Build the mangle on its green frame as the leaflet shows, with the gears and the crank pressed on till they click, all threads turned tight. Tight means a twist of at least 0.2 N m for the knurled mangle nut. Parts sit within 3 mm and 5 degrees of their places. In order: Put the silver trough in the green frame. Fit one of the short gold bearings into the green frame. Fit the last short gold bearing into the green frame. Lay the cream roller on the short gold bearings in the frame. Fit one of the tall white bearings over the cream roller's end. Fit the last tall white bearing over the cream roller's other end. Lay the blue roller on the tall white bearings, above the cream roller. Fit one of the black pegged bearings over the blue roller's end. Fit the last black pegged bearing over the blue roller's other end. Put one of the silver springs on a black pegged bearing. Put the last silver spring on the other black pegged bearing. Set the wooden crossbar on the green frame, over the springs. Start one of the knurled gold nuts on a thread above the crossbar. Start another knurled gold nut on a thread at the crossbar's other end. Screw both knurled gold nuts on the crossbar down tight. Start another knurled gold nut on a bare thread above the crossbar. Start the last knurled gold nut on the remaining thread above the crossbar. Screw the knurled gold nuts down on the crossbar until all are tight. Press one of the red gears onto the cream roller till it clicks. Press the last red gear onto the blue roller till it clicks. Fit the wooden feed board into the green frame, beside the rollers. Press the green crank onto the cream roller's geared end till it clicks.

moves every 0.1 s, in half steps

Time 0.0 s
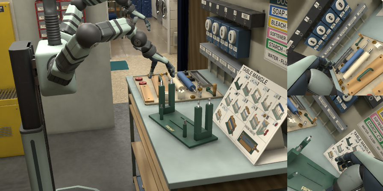C522 R515622614499600500598501522081t513490603i518589604m503590605r489590602e448563558 L492595737499600500402499479081t513510603i518411604m503411605r489410602e406556750

R497500499 L497500499
R497496499 L497496499
R498484501e500482500 L497484499e500482500
R498466501e503464501 L498466501e501466502
R498452501e500454500 L496452501e500454500
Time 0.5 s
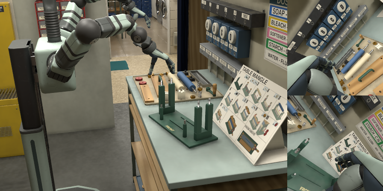C522 R515617614499600500598501522081t513490603i518589604m503590605r489590602e448559558 L492589737499600500402499479081t513510603i518411604m503411605r489410602e406552750

R497446499e496452501 L496448499e500452494
R497454499e498456501 L497454499e501456496
R497462499e500460500 L497460499e502460499
R498464501e502460499 L498462501e501460502
R498462501e502458499 L498462501e501458502
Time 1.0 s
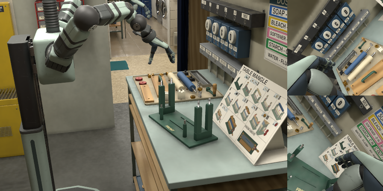C522 R515605614499600500598501522081t513490603i518589604m503590605r489590602e448548558 L492577737499600500402499479081t513510603i518411604m503411605r489410602e406540749

R497470499e504460499 L498470501e500462506
R497484499e504476499 L497484499e500478506
hold
hold
L498500501
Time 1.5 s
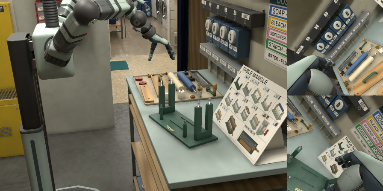C522 R515602614499600500598501522081t513490603i518589604m503590605r489590602e448542558 L492574737499600500402499479081t513510603i518411604m503411605r489410602e406535750

hold
hold
Re490484509
R498502501e477466520
Re470454530
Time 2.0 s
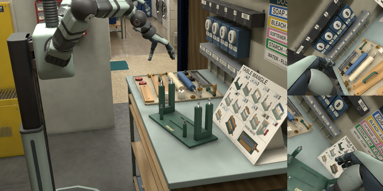C522 R516602614499600500598501522081t513490603i518589604m503590605r489590602e446539560 L492574737499600500402499479081t513510603i518411604m503411605r489410602e406535750

Re467452535
Re466454540
Re468458546
Re470460551
Re473462554
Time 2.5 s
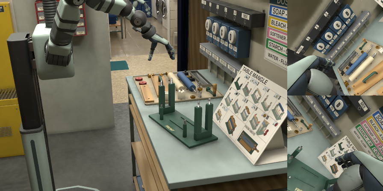C522 R515602614499600500598501521081t513490603i518589604m503590605r489590602e437527572 L492574737499600500402499479081t513510603i518411604m503411605r489410602e406535750

Re475466560
Re478470563
Re481474567
Re484480570
Re487486573
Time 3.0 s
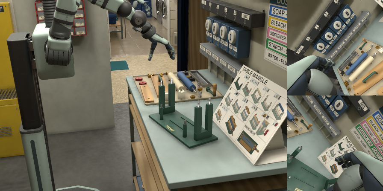C522 R515602614499600500598501521081t513490603i518589604m503590605r489590602e431519589 L492574737499600500402499479081t513510603i518411604m503411605r489410602e406535750

Re490490574
Re494496575
Re498502576
R497502499e502508575
Re506512574
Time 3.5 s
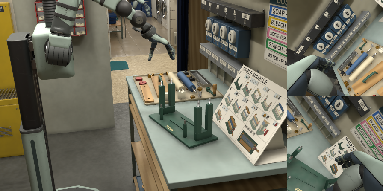C522 R515602614499600500598501521081t513490603i518589604m503590605r489590602e430519609 L492574737499600500402499479081t513510603i518411604m503411605r489410602e406535750

R494504495e508514560 L494506500
R488512481500502500500e505508530 L483522507
R480522462500506500500 L471540515
R472532444500508500500 L457558522
R466538431500510500500 L448572527
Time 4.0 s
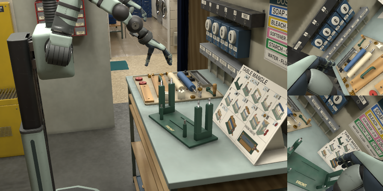C522 R511607605499600500599501517081t513490603i518589604m503590605r489590602e431520615 L485584741499600500402499479081t513510603i518411604m503411605r489410602e401540757

R462542424500510500500 L442578530
R461544422500512500500 L443580532
R459546423500512500500e523504474 L443580532
R461546422500512500500e531510484 L443582532
R462542426500510500500e530510476 L443582532
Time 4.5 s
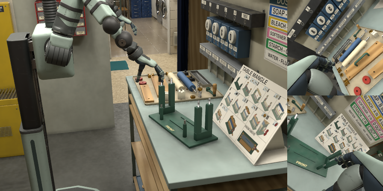C522 R502617586500600500600500507081t513490603i518589604m503590605r489590602e436521607 L472603749500600500402499479081t513510603i518411604m503411605r489410602e388557770

R467538435500510500500e525508465 L443580532
R474530449500508500500e524510476 L444576528
R481520464e523510493 L449570524
R490510482500502500500 L460556521
R496504495 L474538517
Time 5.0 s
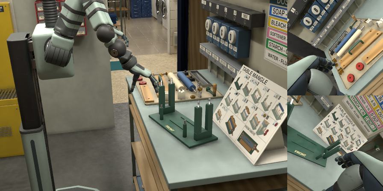C522 R496623575500600500600500502081t513490603i518589604m503590605r489590602e442523602 L458622757500600499402500479081t513510603i518411604m503411605r489410602e377581777

L486520509
L494506500
hold
hold
hold
hold
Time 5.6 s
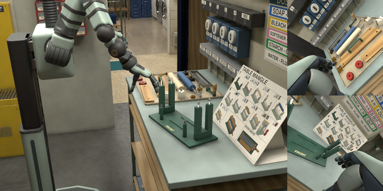C522 R496623575500600500600500502081t513490603i518589604m503590605r489590602e442523602 L457624758500600500402500479081t513510603i518411604m503411605r489410602e376584777

R497502499
L497502499
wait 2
R497502499
B502502504
B508507514
B515515527
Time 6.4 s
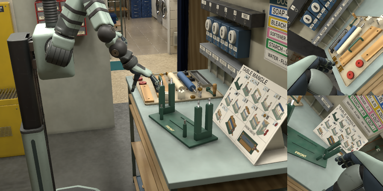C522 R498624577500600501600500503081t513490603i518589604m503590605r489590602e444523604 L456623759500600500403500477081t513510603i518411604m503411605r489410602e374585778

B521522540
B527528551
B532533561
B536537568
B538540573
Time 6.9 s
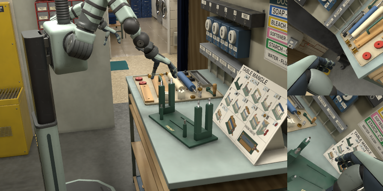C522 R520624622499600500597500523081t513490603i518589604m503590605r489590602e461523637 L443624792500600500409499459081t513510603i518411604m503411605r489410602e359585794

B539542576
B539543577
B538542576
L495500497 B536539572
B533535565
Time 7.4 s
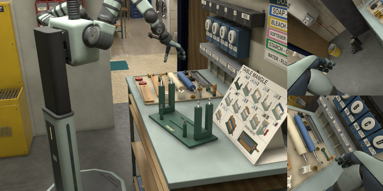C522 R535624689499600500587501549081t513490603i518589604m503590605r489590602e474523687 L414624832500600499424499435081t513510603i518411604m503411605r489410602e333585809

B530530556
B525525546
B519518535
B511512522
B505505509
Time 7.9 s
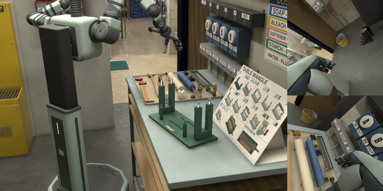C522 R535623728500600499578501562081t513490603i518589604m503590605r489590602e475523716 L393624850500600499435499424081t513510603i518411604m503411605r489410602e317585815

hold
hold
hold
hold
hold
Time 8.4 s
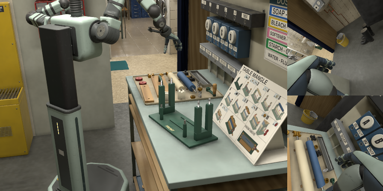C522 R535624728499600500578501562081t513490603i518589604m503590605r489590602e476523716 L393624849500600499435499424081t513510603i518411604m503411605r489410602e316585815

hold
hold
hold
hold
R514512510500504500500t500502501i500498501m500498500r500498500
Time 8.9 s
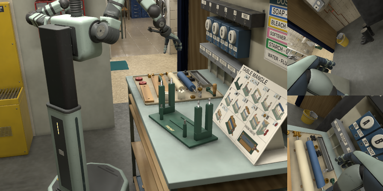C522 R535624728499600500578501562081t513490603i518589604m503590605r489590602e476523716 L393624849500600499435499424081t513510603i518411604m503411605r489410602e316585815

R529524525500508500500t500505501i500495501m500495500r500495500
R547536538500514500500t500508501i500492501m500492500r500492500
R559544549500518500500t500507500m500490500r500490500
R565548553500520500500t500505500i500496500m500495500r500495500
R563548556501520497500t500505500i500496500m500495500r500496500
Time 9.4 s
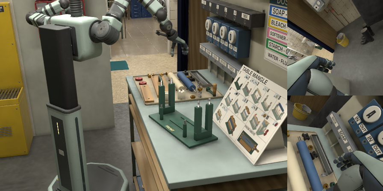C522 R548633739499600499586501551069t513499604i518580605m503579605r490579602e484533728 L393624850500600499435499424081t513510603i518411604m503411605r489410602e316585815

R563548556501520497500t500507501m500499500
R565548555501520497500t500502500i500499500m500499500r500499500
R567548555500520500500t500502500i500499500m500499500r500499500
R565550555500520500500t500499500
R565550555501520497500t500499500
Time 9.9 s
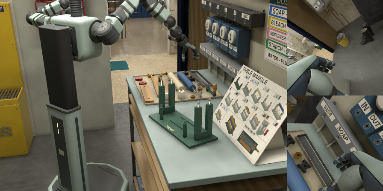C522 R566646754499600500594501534062t513503605i518577605m503577605r490578602e494549738 L393624849500600499435499424081t513510603i518411604m503411605r489410602e316585815

R565548553501518497500
R564546551500518500500
R558542547500518500500
R545534538501514497500
R531524526501510497500
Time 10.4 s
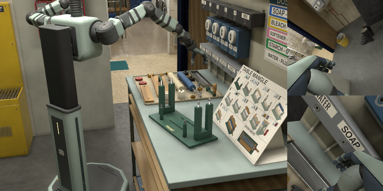C522 R582657768499600500598501519062t513502605i518577605m503577605r490577602e502568742 L393624849500600499435499424081t513510603i518411604m503411605r489410602e316585815

R516512512
R505504503
hold
hold
R499520503
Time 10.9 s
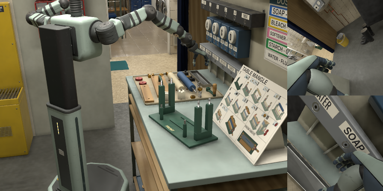C522 R584659770500600500599500517062t513502605i518577605m503577605r490577602e504572742 L393624849500600499435500424081t513510603i518411604m503411605r489410602e316585815

R500540506498500501500
R500564508
R501574510497500499500
R500570506
R499556503
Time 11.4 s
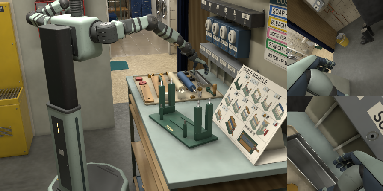C522 R584675772500600498599500517062t513502605i518577605m503577605r490577602e505586743 L393624850500600499435499424081t513510603i518411604m503411605r489410602e316585815

R499540498
R499528496
hold
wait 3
Rt500503500i500497500m500497500r500497500
Rt500504500i500496500m500495500r500495500
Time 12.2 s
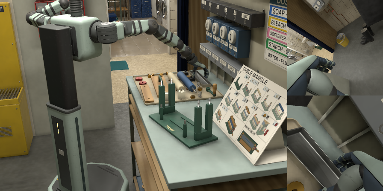C522 R584680772500600498599500517062t513502605i518577605m503577605r490577602e506592742 L393624849500600499435499424081t513510603i518411604m503411605r489410602e316585815

R499502498t500504500i500496500m500495500r500495500
Rt500501500i500499500m500499500r500496500
Rt500507500i500497500m500499500
Rt500508500i500496500
Rt500510500i500494500m500496500r500497500
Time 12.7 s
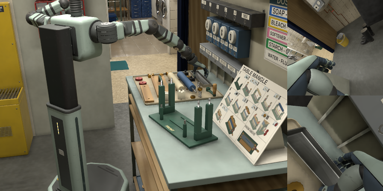C522 R584680772500600498599500517054t513507605i518574605m503574605r490572602e506592742 L393624849500600499435499424081t513510603i518411604m503411605r489410602e316585815

Rt500511500i500493500m500495500r500498500
R497492499t500512499i500492500m500494500r500498500
R497476499t501513499i500492500
R500452500t501514498i500491499m500494499
R499426498t501516498i500490499r500497500
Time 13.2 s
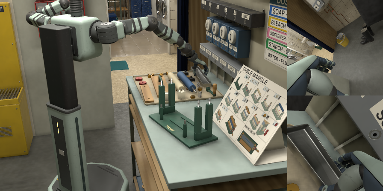C522 R584673772500600498599500517051t513508605i518572605m503572605r490572602e506587743 L393624849500600499435499424081t513510603i518411604m503411605r489410602e316585815

R491412490500496500500t500517498m500494499
R479408479500492500500t500519498i500490500e475408506
R462418464500486500500
R444434448500482500500t500521497i500488500m500494499r500497500
R433446439501478502500t500522496m500493499
